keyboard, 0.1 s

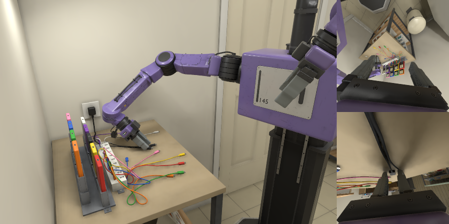R -116 543 965, 69 72 -12, 16 0 99, 27. L 274 185 560, -45 86 24, -47 0 -88, 94. Base. Camera 1343, -1 37 93, 100 3 0

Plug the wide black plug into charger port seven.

R> x27
